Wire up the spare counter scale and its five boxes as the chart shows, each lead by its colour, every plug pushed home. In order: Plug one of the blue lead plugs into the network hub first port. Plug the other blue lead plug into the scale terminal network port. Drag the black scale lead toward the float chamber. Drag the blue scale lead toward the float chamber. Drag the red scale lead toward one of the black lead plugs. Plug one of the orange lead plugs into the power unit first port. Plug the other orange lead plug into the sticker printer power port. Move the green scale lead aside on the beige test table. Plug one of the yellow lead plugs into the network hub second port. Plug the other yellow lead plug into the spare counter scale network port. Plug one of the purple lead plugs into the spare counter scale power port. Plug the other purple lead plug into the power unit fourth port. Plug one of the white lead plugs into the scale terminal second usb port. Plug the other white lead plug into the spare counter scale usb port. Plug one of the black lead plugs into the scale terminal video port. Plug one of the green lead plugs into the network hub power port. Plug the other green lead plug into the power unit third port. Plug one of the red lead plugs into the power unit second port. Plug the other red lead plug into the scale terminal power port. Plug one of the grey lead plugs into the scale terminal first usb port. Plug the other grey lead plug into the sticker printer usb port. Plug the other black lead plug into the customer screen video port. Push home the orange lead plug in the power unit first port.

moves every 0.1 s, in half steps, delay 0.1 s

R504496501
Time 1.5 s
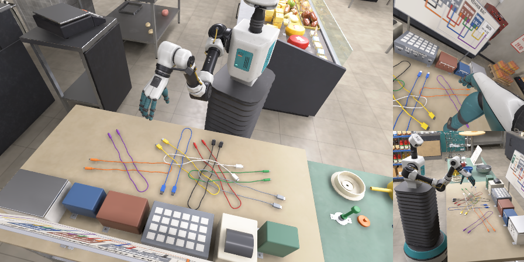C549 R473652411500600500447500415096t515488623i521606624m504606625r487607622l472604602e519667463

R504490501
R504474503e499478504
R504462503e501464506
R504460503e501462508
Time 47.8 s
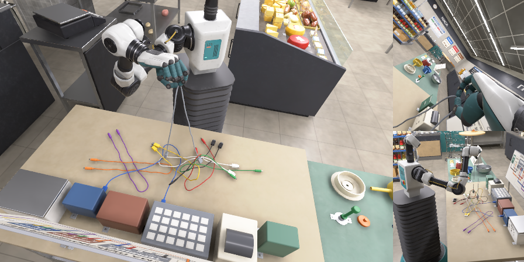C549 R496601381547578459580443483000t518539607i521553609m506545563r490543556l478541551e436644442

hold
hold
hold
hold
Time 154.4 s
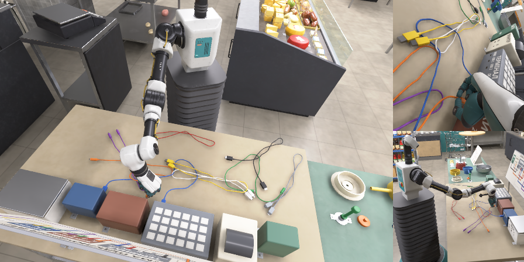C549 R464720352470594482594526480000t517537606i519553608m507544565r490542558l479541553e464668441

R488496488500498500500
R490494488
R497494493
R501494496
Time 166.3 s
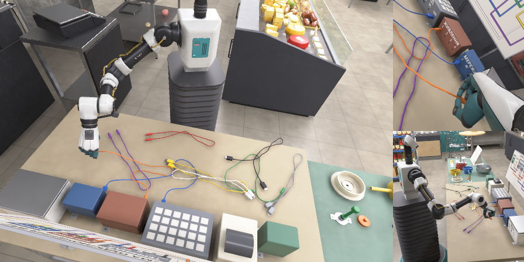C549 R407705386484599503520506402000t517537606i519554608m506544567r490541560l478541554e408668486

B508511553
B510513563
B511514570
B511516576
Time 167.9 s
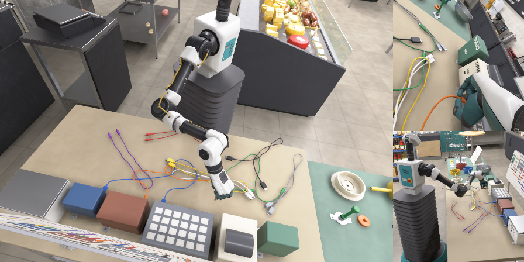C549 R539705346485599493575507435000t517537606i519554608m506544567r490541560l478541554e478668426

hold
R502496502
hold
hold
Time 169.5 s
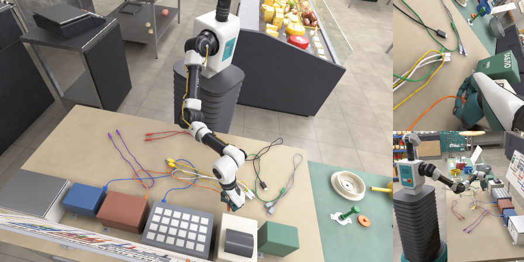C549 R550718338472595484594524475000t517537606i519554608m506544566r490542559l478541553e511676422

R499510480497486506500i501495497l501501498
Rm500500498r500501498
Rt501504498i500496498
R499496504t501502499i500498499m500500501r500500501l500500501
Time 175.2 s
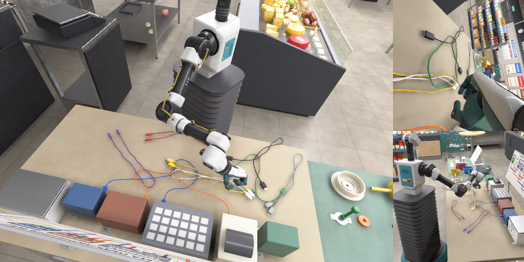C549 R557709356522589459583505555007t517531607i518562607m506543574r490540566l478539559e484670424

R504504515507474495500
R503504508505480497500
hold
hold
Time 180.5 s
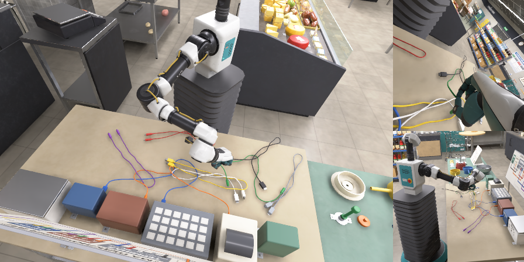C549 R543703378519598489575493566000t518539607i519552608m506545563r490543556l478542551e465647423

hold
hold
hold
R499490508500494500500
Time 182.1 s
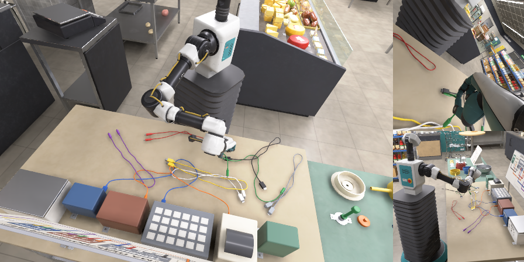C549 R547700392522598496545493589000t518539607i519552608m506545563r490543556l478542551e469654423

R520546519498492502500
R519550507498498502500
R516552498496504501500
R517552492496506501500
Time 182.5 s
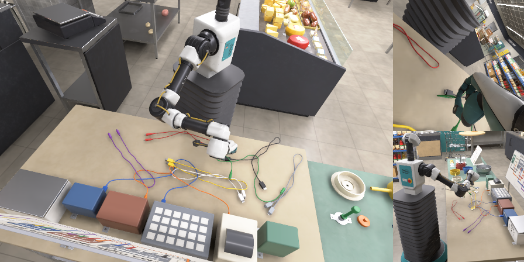C549 R551711394521598497541494591000t518539607i519552608m506545563r490543556l478542551e476667426

R517554492493504503500
R519552493
R521548493496500501500
R517540494496500501500
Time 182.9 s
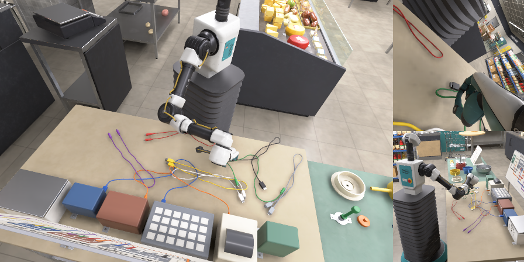C549 R555723392520598493543498590000t518539607i519552608m506545563r490543556l478542551e487680431

R512530498496500501500
R506514499
hold
hold
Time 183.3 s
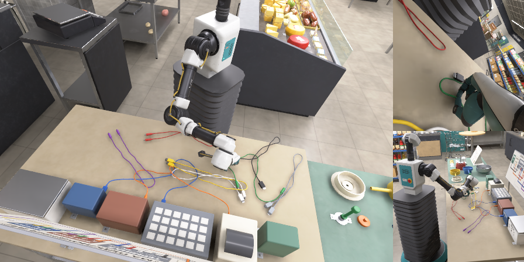C549 R556728391519598492543499590000t518539607i519552608m506545563r490543556l478542551e491683433

hold
hold
Rt500506497i501494496m500500501r500499501l500500501
Rt500501498i500500498m500498503r500498503l501499503
Rt500496499i499507499m500499506r500499505l501498507
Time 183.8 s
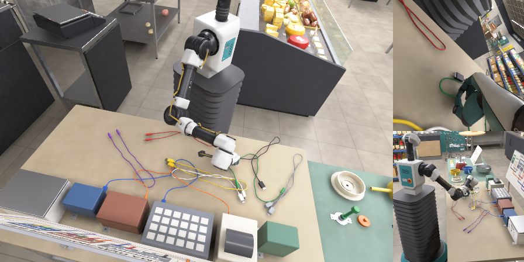C549 R556728391519598492543499590000t518539607i519552608m506545563r490543556l478542551e491683433

Rt500494500i499509500m500500509r500499505l500498505
Rt500494501m500500508
Rr500500502l500500502
R502498502r500500502
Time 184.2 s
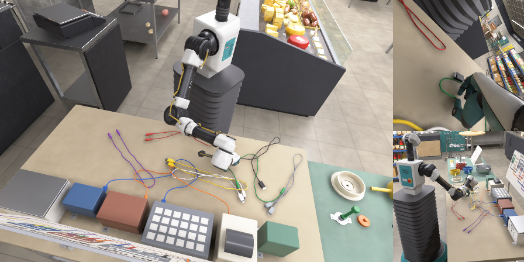C549 R556728391519598492543499590003t518534606i518560608m507543572r490541562l478539557e491683433

Rr500500502l501500502
R502490502r500500502
R500478502
R500460502r500499501
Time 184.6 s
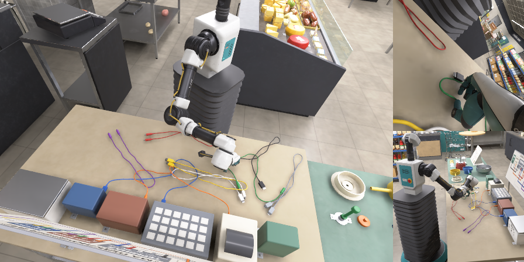C549 R557728391519598492543499590005t518533606i518561608m507543574r490541564l479539559e491683433

R500444502r500499501
R500436502
R500436502r500500501
R499450504r500500501
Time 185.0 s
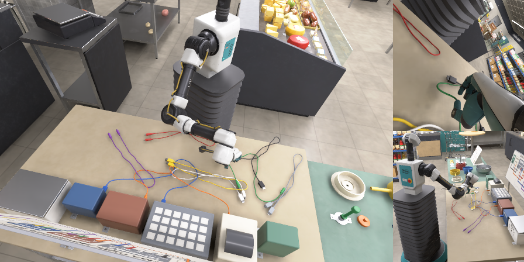C549 R556718391519598491543500590005t518532607i518561608m507543574r490540565l479539559e487678430

R501472504500500500500
hold
hold
hold
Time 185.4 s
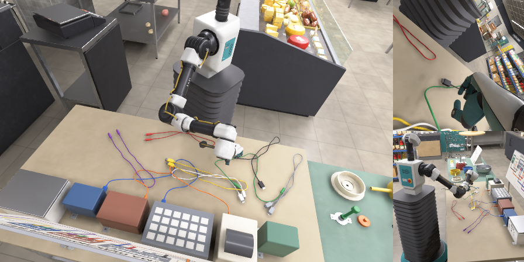C549 R556712391519598491543500590005t518532607i518561608m507543574r490540566l479539559e486675428

hold
R500498500500506500500
R498498498500512502500
R497500495500516502500
R495502493500518500500
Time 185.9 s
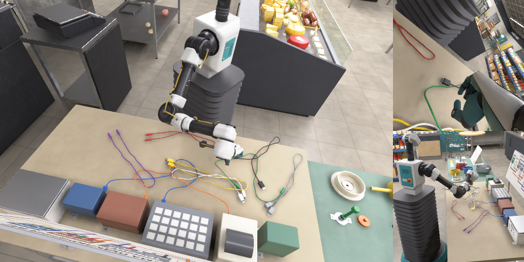C549 R556712391518598491547500588005t518532607i518561608m507543574r490540566l479539559e485675428

R493504489500518500500
R494506485500518502500
R493508481500518502500
R493510481502518502500
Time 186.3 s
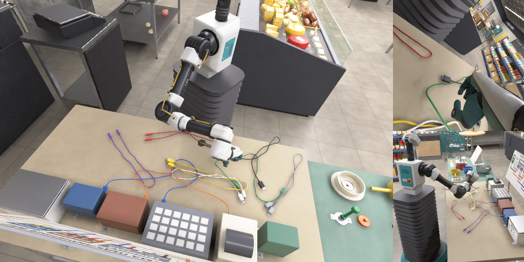C549 R555713388516598489558500582005t518532607i518561608m507543574r490540566l479539559e481673428

R491512480502518502500
R493514481500520500500
R493514479500520500500
R491516479500518502500
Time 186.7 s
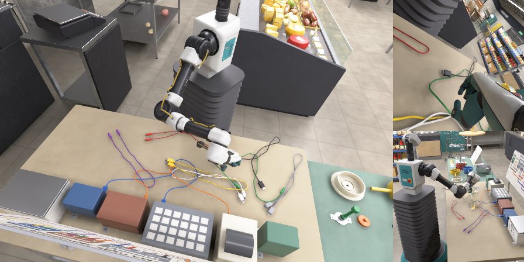C549 R553716383513598488568500573005t518532607i518561608m507543574r490540566l479539559e480673428

R491522479500512502500
R493530479500506500500
R496530485
R497522493
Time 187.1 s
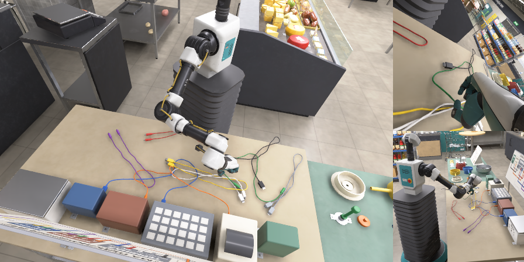C549 R551722379511599487575500567005t518532607i518561608m507543574r490540566l479539559e481674428

R498512500
hold
hold
hold
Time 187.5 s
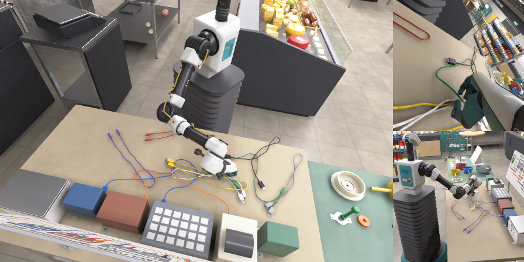C549 R551725377512598487575500567005t518532607i518561608m507543574r490540566l479539559e483676429

R500496502t500505500i501494500
hold
Ri501494500
Ri501494499
Ri501494499
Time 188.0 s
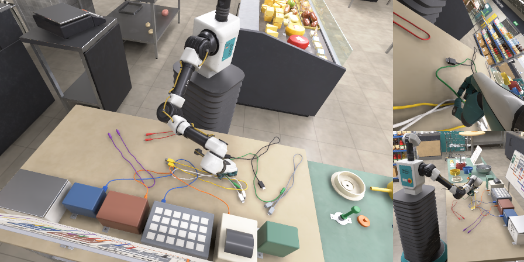C549 R551725377512598487575500567000t518537607i519556609m507543574r490540566l479539559e483676429

Rt500502500
Ri500495498
Rt499505500i500495498
Rt500503499i500498498
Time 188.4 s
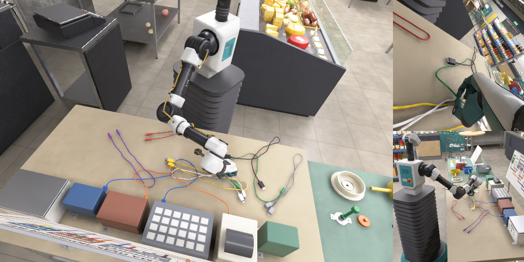C549 R551725377512598487575500567000t518537607i519552609m507543574r490540566l479539559e483676429

Rt500503498i501496497r500500499
Rt501505496i502493495m500500498r500500497l500500498
Rt501507496i502492495m500500497
Rm500500497r500500497l501500497
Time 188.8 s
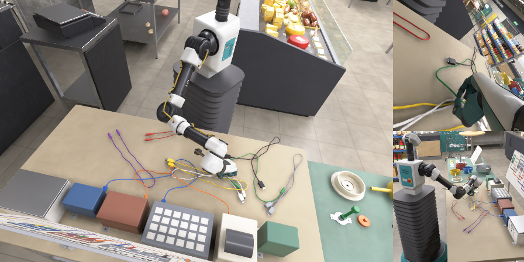C549 R551725377512598487575500567000t518538607i520552608m507543574r490540565l479539559e483676429

Rm500500497r500500497
Rm500500497r500500497l501501498
Rm500500497r500500497l500500498
Rm500500497r500500497l500500498
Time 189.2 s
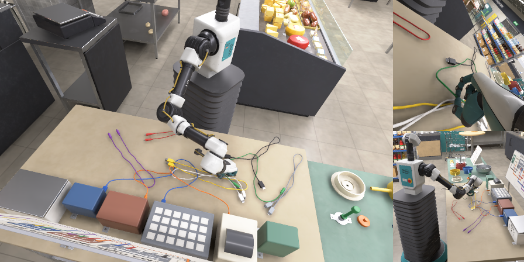C549 R551725377512598487575500567000t519538606i523551608m507543569r490540561l479540556e483676429

R502490502m500500497l500500498
R501478504500502500500m500500497r500501497l500501498
R503470508498508500500m500500497l500501498
R505472511498518500500m500501498
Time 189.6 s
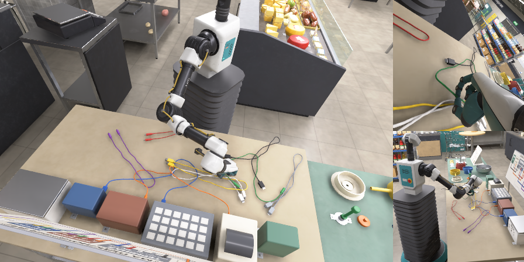C549 R551723377512598487575500566000t519538606i523551608m507543565r490541558l479540553e481674429

R506476515498526500500r499501499l500501499
R507478519498530498500m500501499l500501499
R509478523498534498500m500501499r499502499
R511480524498534498500
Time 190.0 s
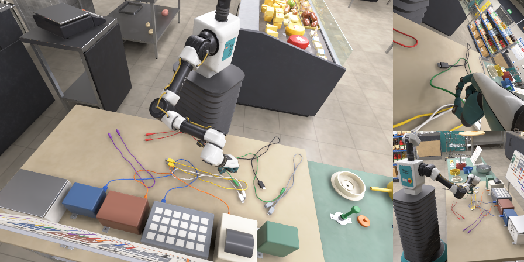C549 R552719380509598484586500550000t519538606i523550608m507544563r490542556l478542551e471668430

R511484522498534500500
R509490520498534500500
R508492515498530498500
R505494509498524498500
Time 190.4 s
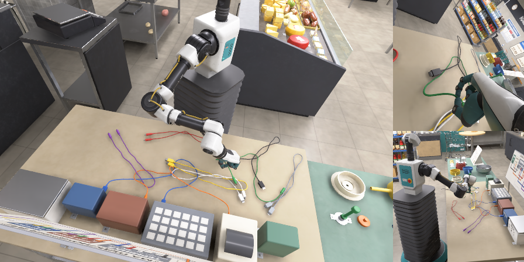C549 R554716384505598481595501531000t519538606i523550608m507545563r490543556l478542551e466664431

R503496505498516500500
R502498502498508500500
hold
hold
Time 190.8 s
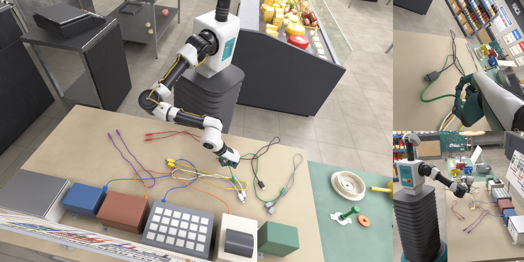C549 R554716385504598479598500518000t519538606i523550608m507545563r490543556l478542551e463662432

hold
hold
hold
R502500502
hold
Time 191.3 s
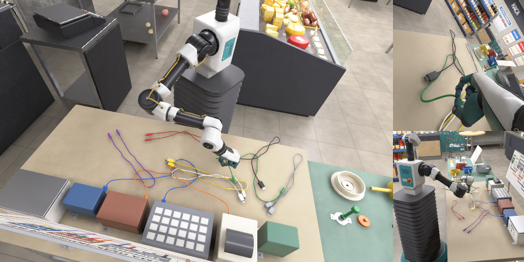C549 R554716385504598479598500518000t519538606i523550608m507545563r490543556l478542551e463662432

hold
hold
B500502496
B498508483
B497516465
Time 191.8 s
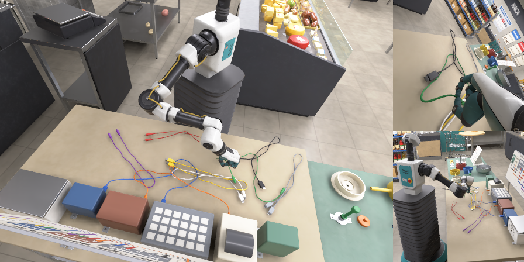C549 R554716385504598479598500518000t519538606i523550608m507545563r490543556l478542551e463662433

R503494507500500500500 B496524449
B495529439
B495531435
B495529437
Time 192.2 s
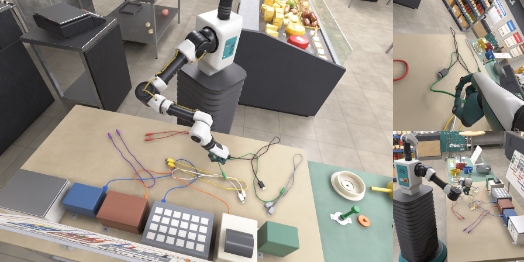C549 R540716392501598479600500505000t519538606i523550608m507545563r490543556l478542551e457663451

B496526444
B497519458
B498511476
hold
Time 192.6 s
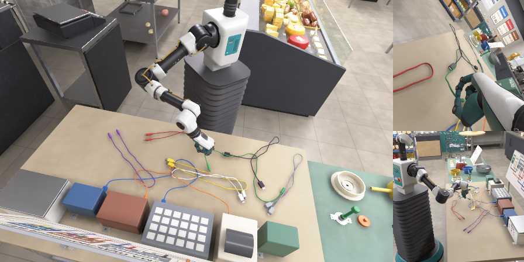C549 R525716402498598479599500489000t519539606i523550608m507545563r490543556l478542551e452662474

hold
R500498500
hold
hold
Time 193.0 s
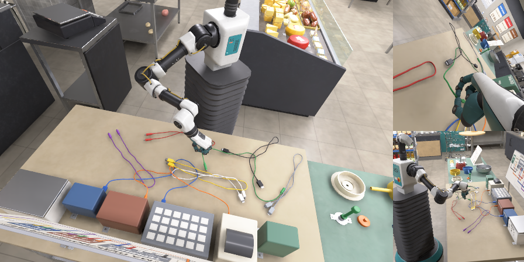C549 R523716402498598479599500487000t519539606i523550608m507545563r490543556l478542551e451662476

hold
hold
hold
R502498500500508500500
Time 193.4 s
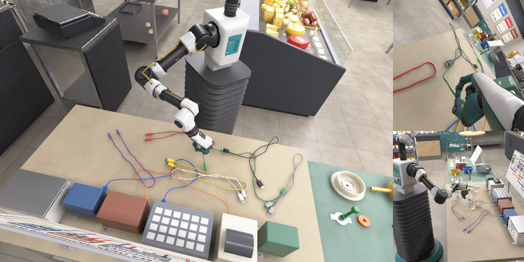C549 R524716403497598479599500487000t519539606i523550608m507545563r490543556l478542551e451662476

R502496502500518500500
R501498504500526500500
R499498504498532502500
R499500504498536502500
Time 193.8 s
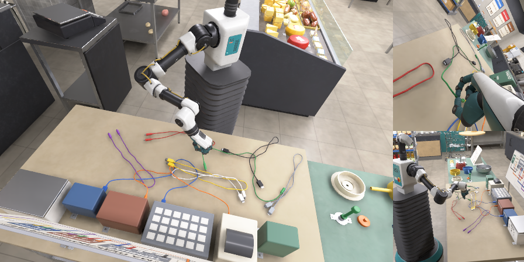C549 R523716403495598480597500477000t519539606i523550608m507545563r490543556l478542551e451662477

R499498504498538500500
R499500504500538500500
R499500506500538500500
R499500506498540502500
